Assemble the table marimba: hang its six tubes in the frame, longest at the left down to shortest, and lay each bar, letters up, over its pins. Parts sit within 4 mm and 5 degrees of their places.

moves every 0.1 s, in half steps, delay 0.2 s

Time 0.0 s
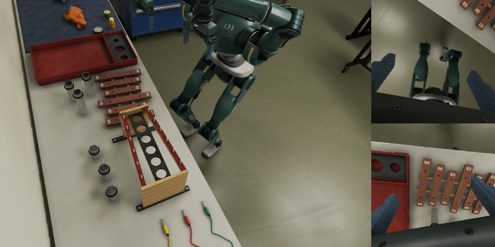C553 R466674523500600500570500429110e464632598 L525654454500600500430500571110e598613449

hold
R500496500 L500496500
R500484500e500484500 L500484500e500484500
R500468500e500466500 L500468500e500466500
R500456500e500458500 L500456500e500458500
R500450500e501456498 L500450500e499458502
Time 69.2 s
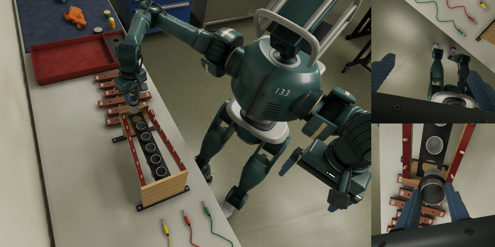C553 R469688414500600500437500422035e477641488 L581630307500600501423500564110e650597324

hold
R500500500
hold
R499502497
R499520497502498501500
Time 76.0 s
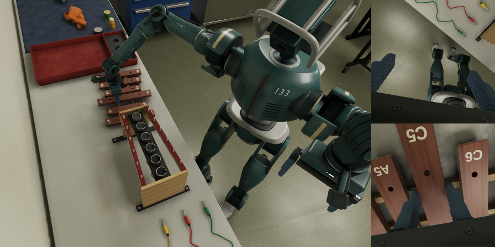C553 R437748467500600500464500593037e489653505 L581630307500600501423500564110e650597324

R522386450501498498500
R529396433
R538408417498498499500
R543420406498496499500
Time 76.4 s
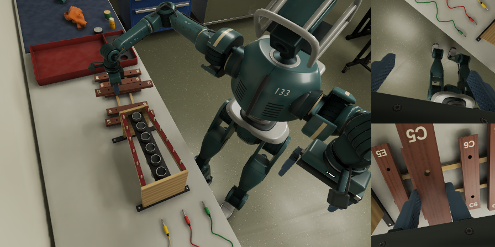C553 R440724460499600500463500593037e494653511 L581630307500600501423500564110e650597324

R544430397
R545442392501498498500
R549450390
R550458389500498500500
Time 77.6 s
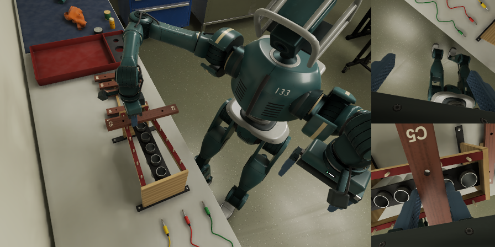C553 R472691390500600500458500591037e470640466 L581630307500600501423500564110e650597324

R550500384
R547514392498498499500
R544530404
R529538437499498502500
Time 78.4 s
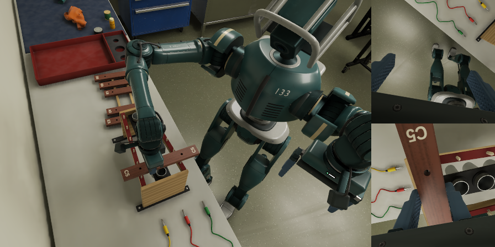C553 R491696349499600500456499590037e474640423 L581630307500600501423500564110e650597324

hold
hold
hold
R496498502
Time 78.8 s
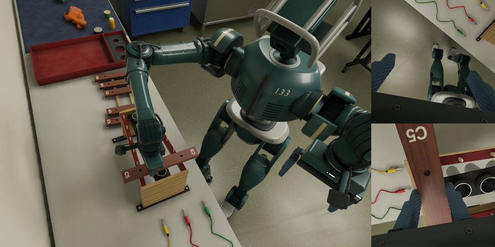C553 R491697349500600500456500590037e474641423 L581630307500600501423500564110e650597324

hold
hold
hold
R503514499501498498500
R506526499e500506500
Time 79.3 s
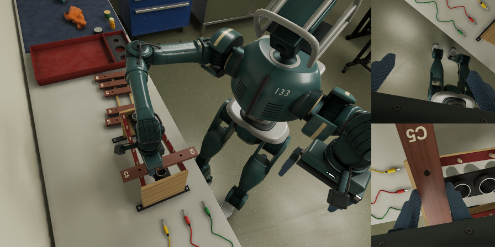C553 R490697349500600500456500590037e474641423 L581630307500600501423500564110e650597324

R504528498e500506500
R503522499
R502522501
R500520500
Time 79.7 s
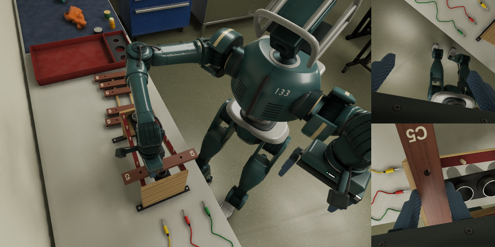C553 R491702349500600500455500589037e474642423 L581630307500600501423500564110e650597324

R500522500
R500522500500500500510
R500512500500498500507
R500504500
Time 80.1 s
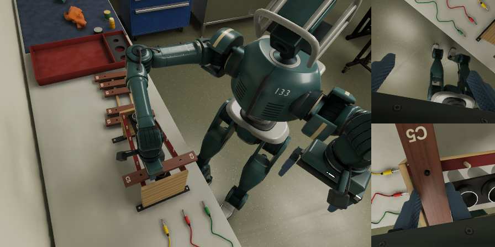C553 R491707349500600500455500589037e474644422 L581630307500600501423500564110e650597324

hold
hold
hold
hold
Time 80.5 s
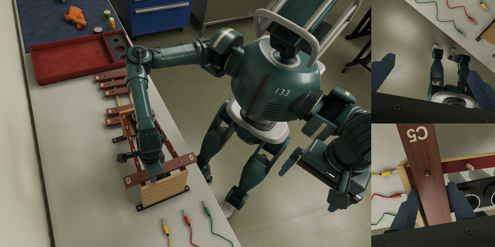C553 R491708349500600500454500589044e474645422 L581630307500600501423500564110e650597324

hold
R503500499
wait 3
R500474500
R498448503
R490422522498502499500
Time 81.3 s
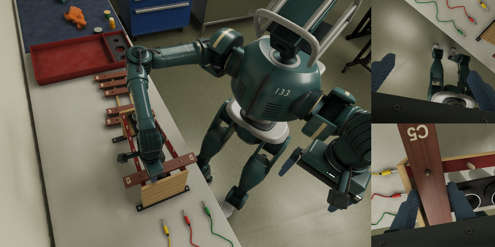C553 R491708349500600500454500589044e474645422 L581630307500600501423500564110e650597324

R480412547500502500508
R467428577500502500500
R458458600500502500500
R451484614
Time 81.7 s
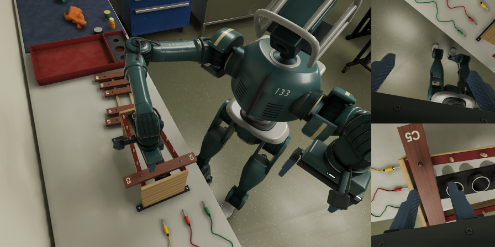C553 R489693354500600500455500589049e472639428 L581630307500600501423500564110e650597324

R450504616501502498500e491508620
R450518616
R450524616502502501500
R450528616
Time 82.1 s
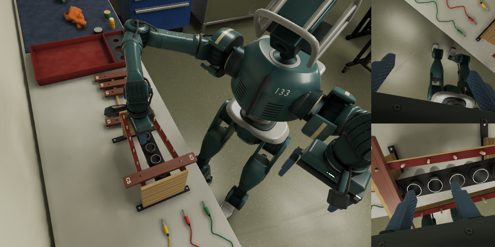C553 R478688378500600499457501590052e469638453 L581630307500600501423500564110e650597324

R451530614503502499500
R451530614501502498500
R451530614500502500500
R452530613
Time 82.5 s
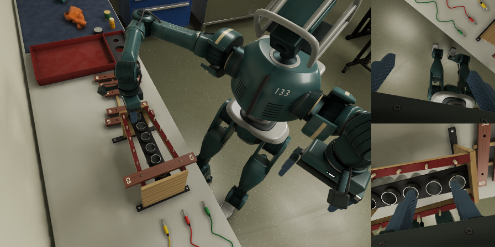C553 R467693403500600500458500591052e473644479 L581630307500600501423500564110e650597324

R452530613502504501500
R451530614
R451530614501502498500
R451532614e551516549
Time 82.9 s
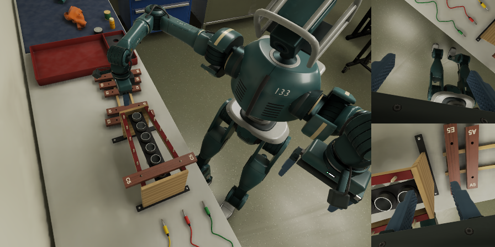C553 R456700428500600499460501591052e484649499 L581630307500600501423500564110e650597324

R452532613500502500500e543518539
R451534610e539510534
R452536613502502501500e532508524
R452538613502504501500
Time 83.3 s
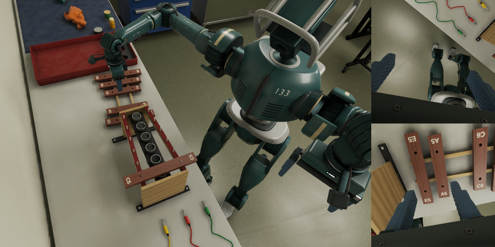C553 R445707453501600499461501592052e495653511 L581630307500600501423500564110e650597324

R451540610
R454544609
R454548606500502500500
R454554602e485504487
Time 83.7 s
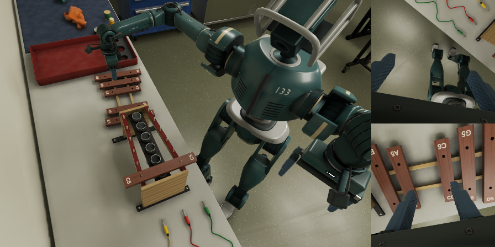C553 R434716478500600499463501593052e500654515 L581630307500600501423500564110e651597324

R456562596
R461570578499502502500
R467574562
R478564539
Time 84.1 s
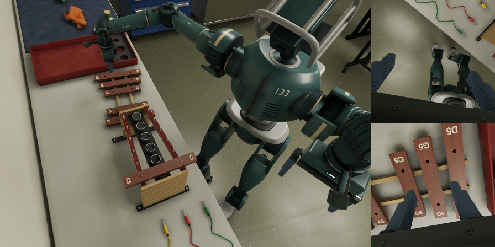C553 R424728501501600499464501593052e496654512 L581630307500600501423500564110e650598324

R488546514502500504500
R494528501
hold
hold
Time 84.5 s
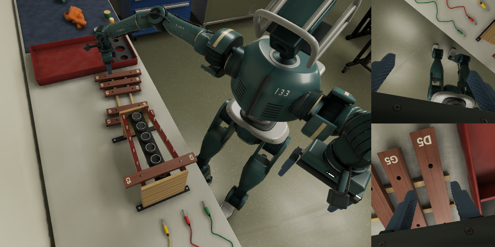C553 R419742511500600499464501593052e487654503 L581630307500600501423500564110e650597324

hold
hold
hold
hold
hold
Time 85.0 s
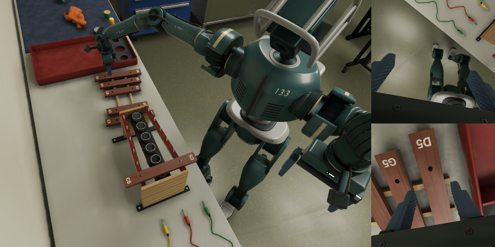C553 R419743511500600499465500593052e486653502 L581630307500600501423500564110e650597324

R504512501
R508526503501500498500
R507534505503500499500
R504536505
R502532504
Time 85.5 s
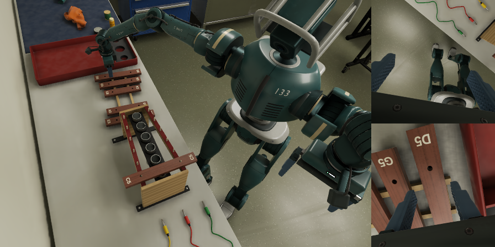C553 R420747511500600500465500594052e485654500 L581630307500600501423500564110e650597324

R499526502e489518478
R498514499
R500504500
hold
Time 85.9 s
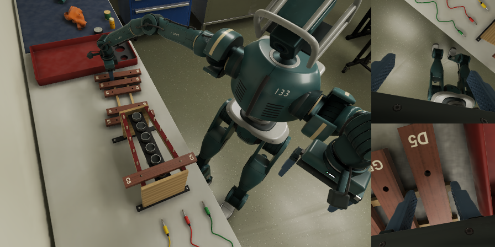C553 R421754512500600500465500594052e481656495 L581630307500600501423500564110e650597324

R500500500500498500476
hold
hold
hold
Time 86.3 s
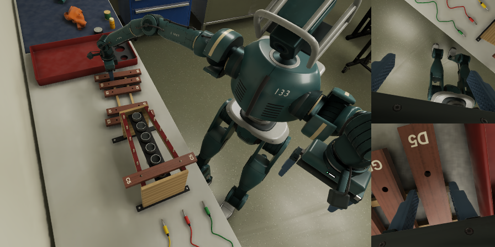C553 R421754511500600500464500593043e481656495 L581630307500600501423500564110e650598324

hold
hold
R503478499
R504452498
R511434484498502499500e543474558
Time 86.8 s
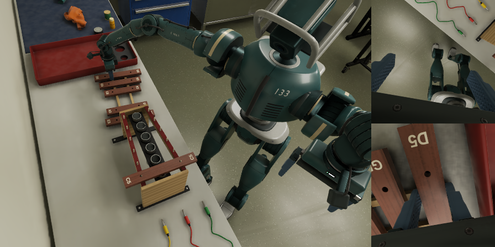C553 R421754511500600500464500593037e481657495 L581630307500600501423500564110e650598324

R517422468e548472554 Le501494498
R522418447501498498500
R531418427
R538424410500498500500
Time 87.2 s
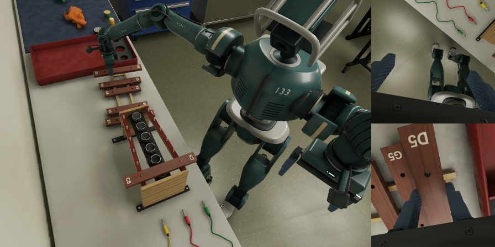C553 R423740507500600499465501594037e490651506 L581630307500600501423500564110e650597324

R543436401500498500500
R545444395
R545452392499498497500
R546456391e493506495
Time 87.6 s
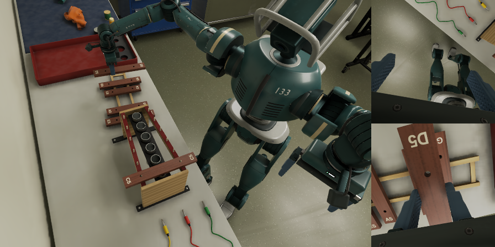C553 R430723489499600500463499593037e499647514 L581630307500600501423500564110e650597324

R547458389499498497500
R547460389499496497500
R548462387
R548464387
